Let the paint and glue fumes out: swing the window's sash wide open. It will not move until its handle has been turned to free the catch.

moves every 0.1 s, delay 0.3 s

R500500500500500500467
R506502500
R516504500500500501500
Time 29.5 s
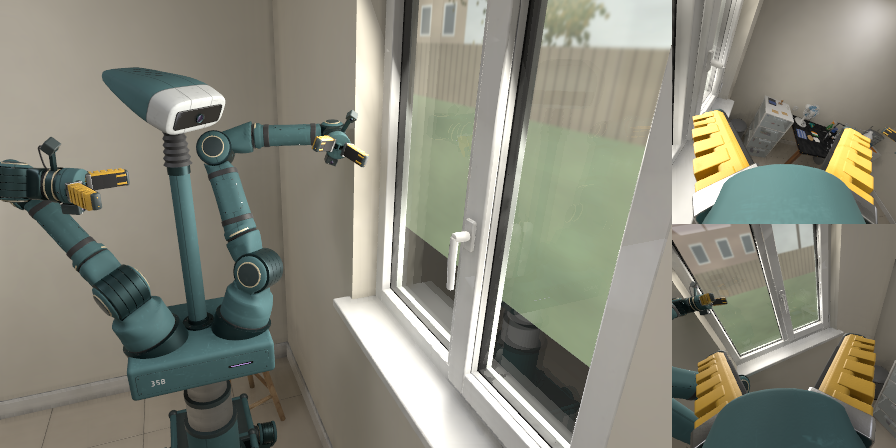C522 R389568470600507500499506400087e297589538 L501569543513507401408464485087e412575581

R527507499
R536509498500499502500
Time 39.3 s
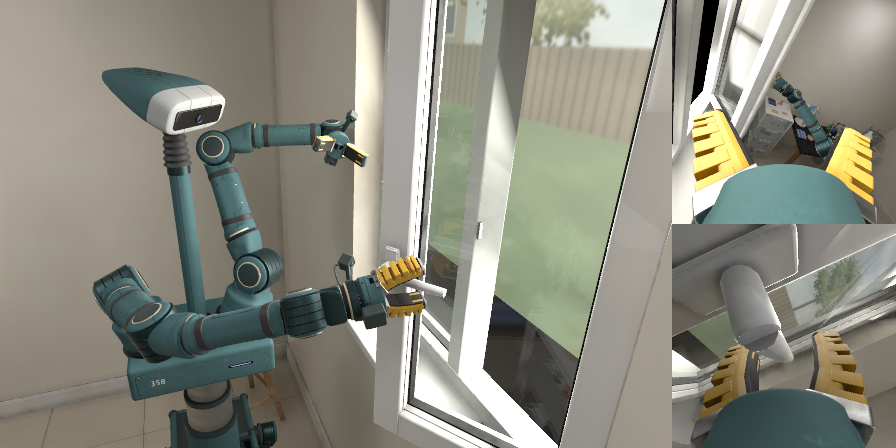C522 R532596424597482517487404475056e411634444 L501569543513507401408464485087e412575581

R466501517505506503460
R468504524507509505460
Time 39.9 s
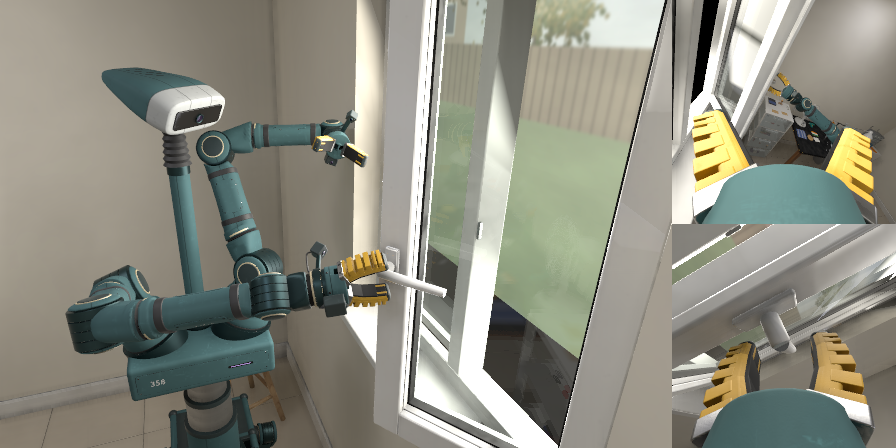C522 R515598435599487503488406467035e383616437 L501569543513507401408464485087e412575581

R499516538511515507500
R508517539511515507500
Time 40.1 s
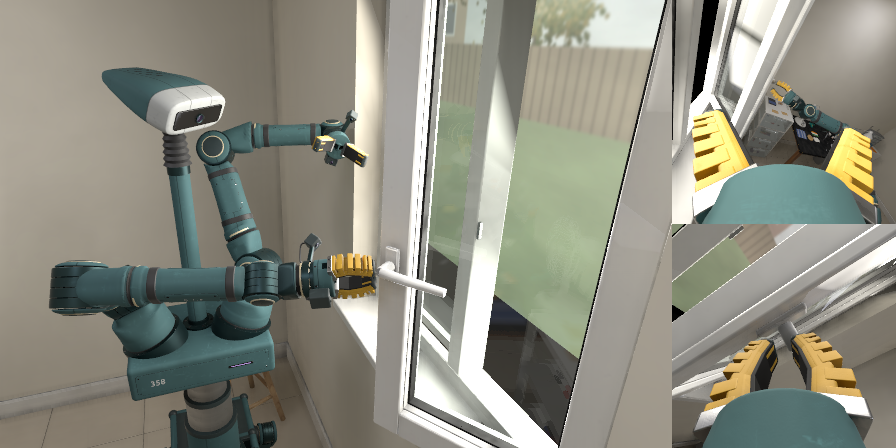C522 R511601442599492491489409461017e378600445 L501569543513507401408464485087e412575581

R515517539511514507500
R521517538510514507500
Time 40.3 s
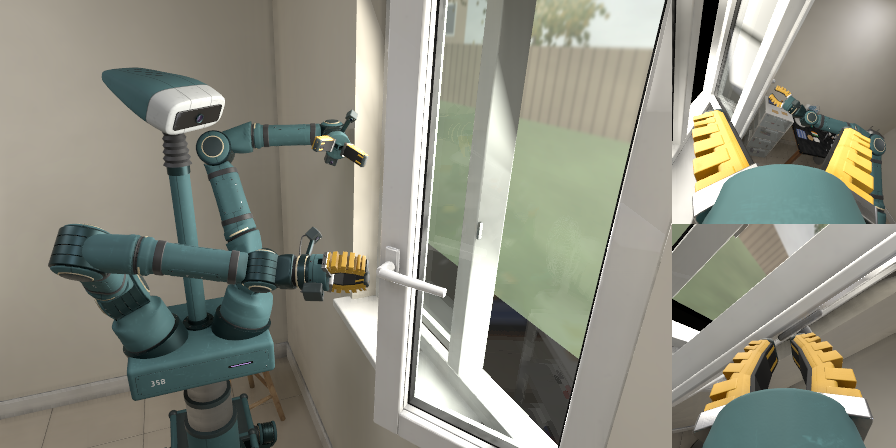C522 R510604450598497480488412454008e380589455 L501569543513507401408464485087e412575581

R526517535510514507500e539496532
R530517531511514506500
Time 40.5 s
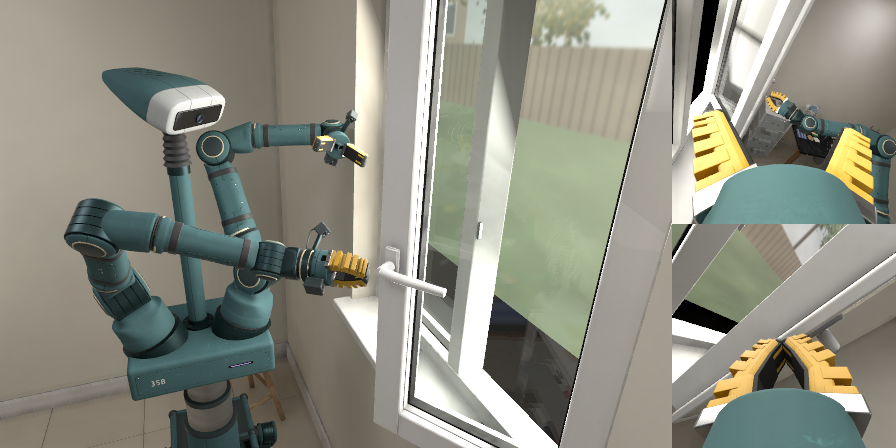C522 R513608458595504469487415448000e386583465 L501569543513507401408464485087e411575581

R532517527511514506500
R532515521511514507500
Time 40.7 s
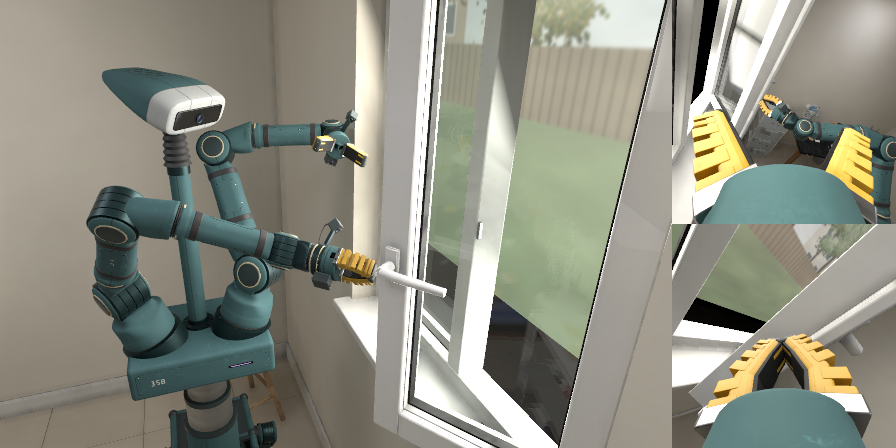C522 R518612465591511460485419444000e394582472 L501569543513507401408464485087e411575581

R531512516511514507500
R529510508511514506500
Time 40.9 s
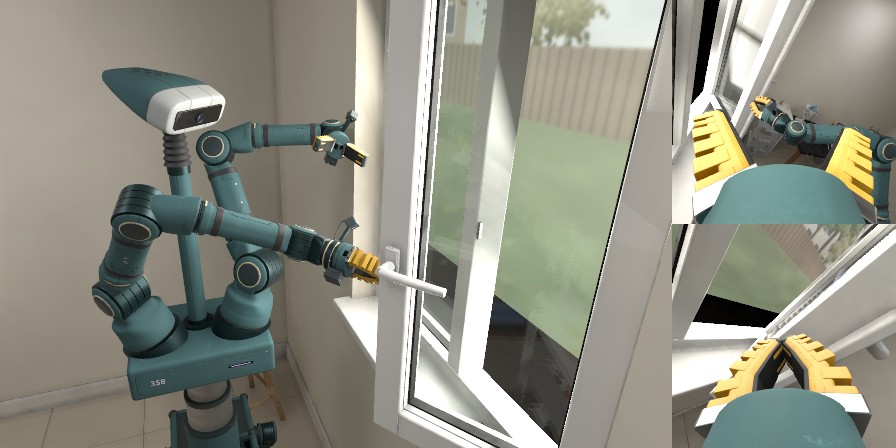C522 R523614469587516454483422440000e398583474 L501569543513507401408464485087e411575581

R527508501511513506500
R522505494510512506500
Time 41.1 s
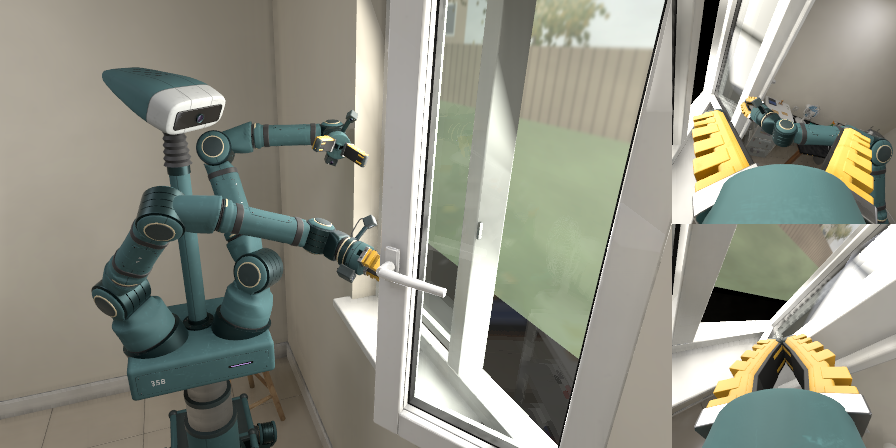C522 R531618473579527445479427435000e411588482 L501569543513507401408464485087e411575581

R517503490509511505500
R514502487506507503500
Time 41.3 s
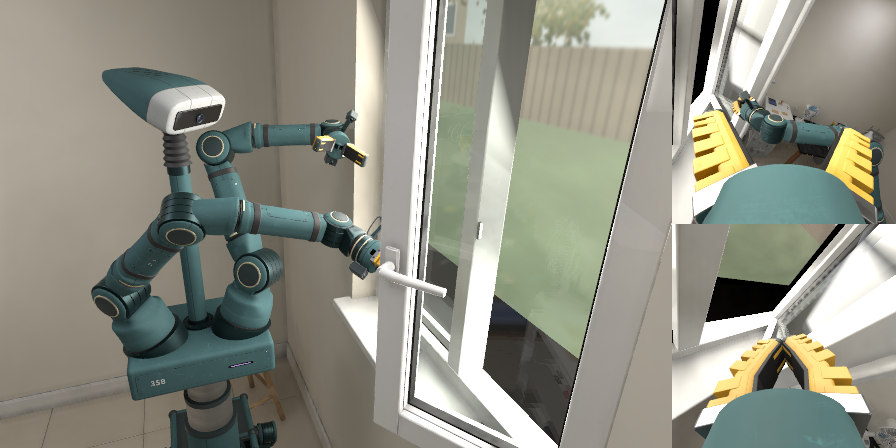C522 R537620473571535439475432431000e420593486 L501569543513507401408464485087e411575581

R510502483
R501501483
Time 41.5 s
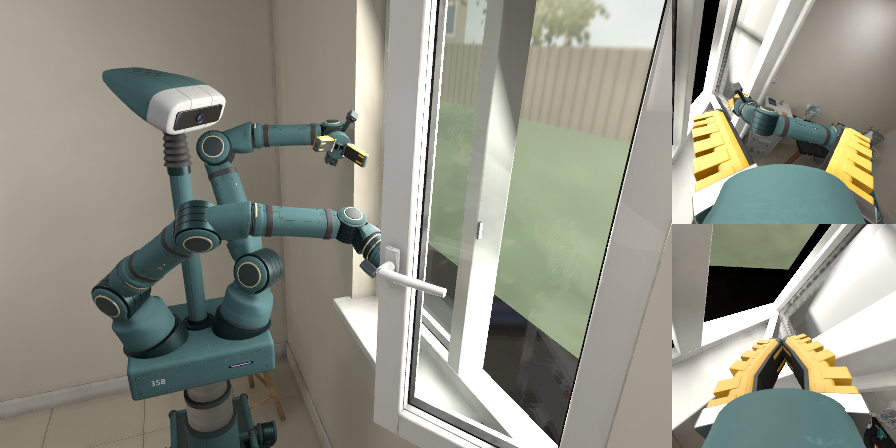C522 R541620471564542436472436429000e426598488 L501569543513507401408464485087e411575581

R492500485500499499500
R486498487500497499500
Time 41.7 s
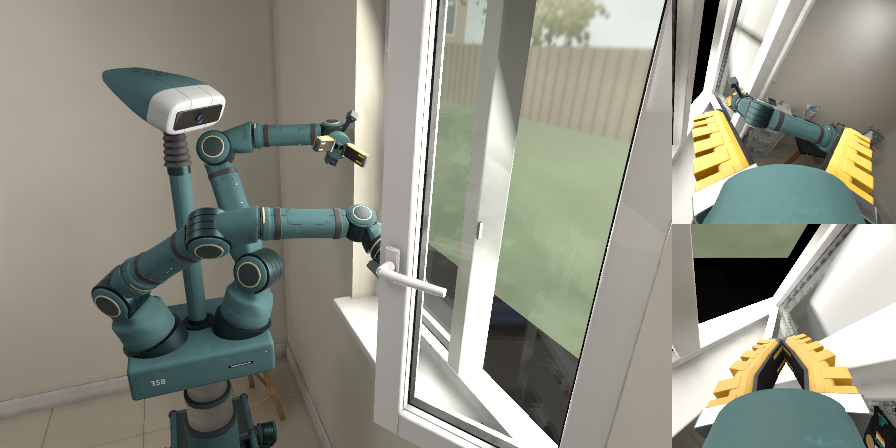C522 R543621468563544436471437428000e428602489 L501569543513507401408464485087e411575581

R483499484500497500500
R480499480500497500500
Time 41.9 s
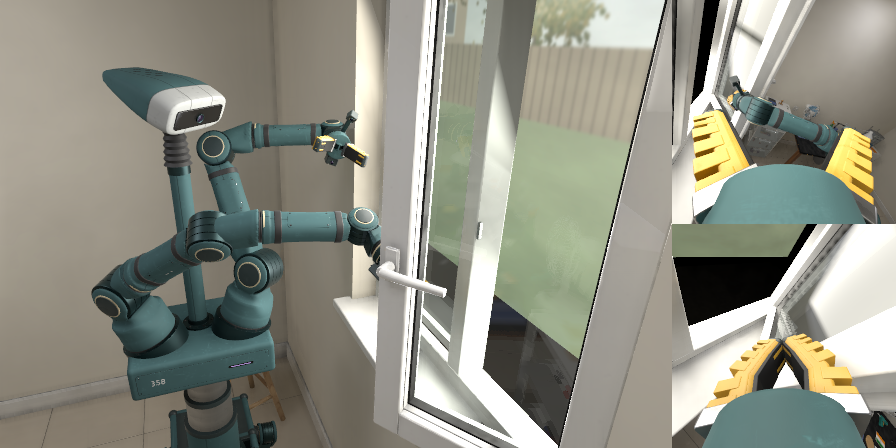C522 R542621465563544436471437428000e427601486 L501569543513507401408464485087e412575581

R478500477500496500500
R475500472500494500500
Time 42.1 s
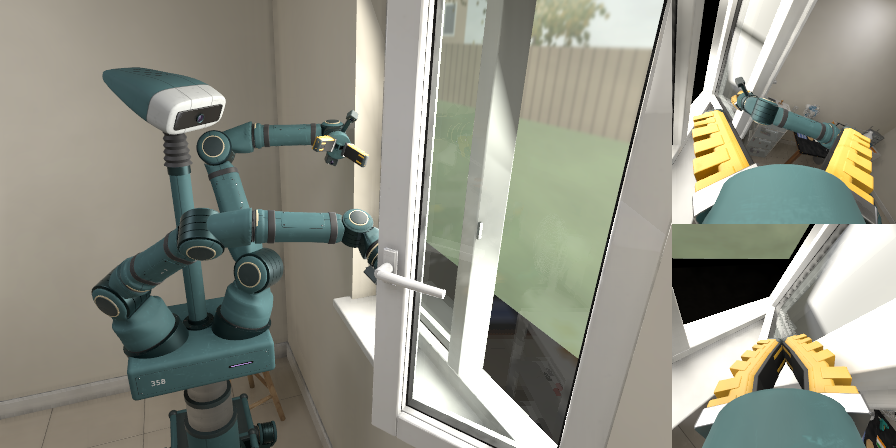C522 R539621463564544437473437428000e425599485 L502569543513507401408464485087e412575581

R472500467500493500500
R471500462500493500500
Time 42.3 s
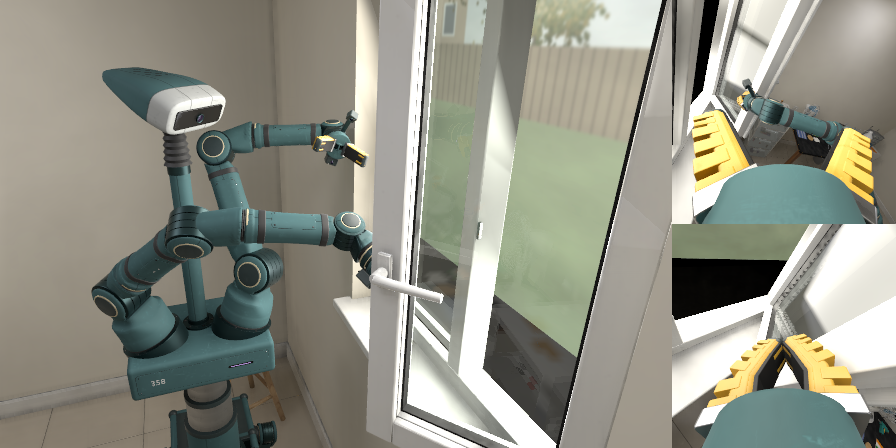C522 R534621457566544439475437427000e417595479 L501569543513507401408464485087e412575581

R472500460500493500500
R474500459500493500500
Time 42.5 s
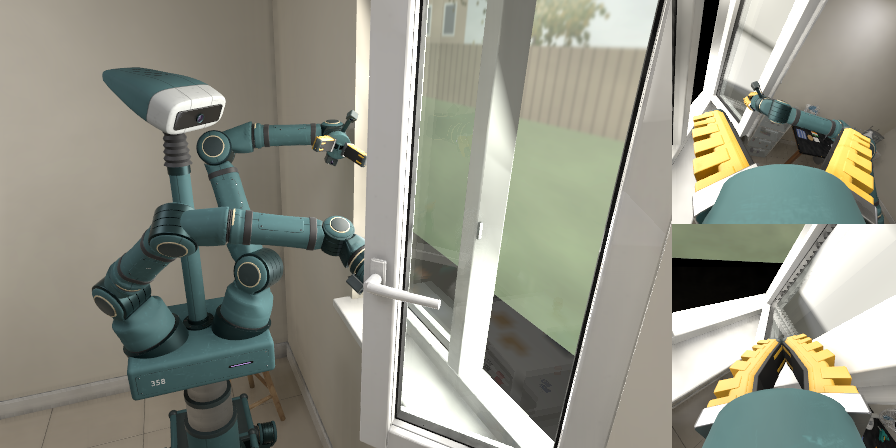C522 R530621453569544442478436426000e414593476 L501569543513507401408464485087e412575581

R476500458501493500500
R478500457501493500500
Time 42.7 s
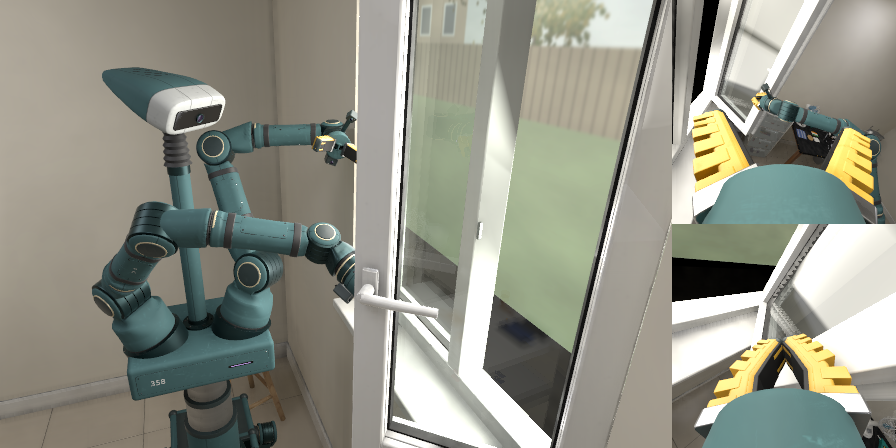C522 R522621443572543446482436425000e403590468 L501569543513507401408464485087e412575581

R480500456500493500500
R482500457500493500500
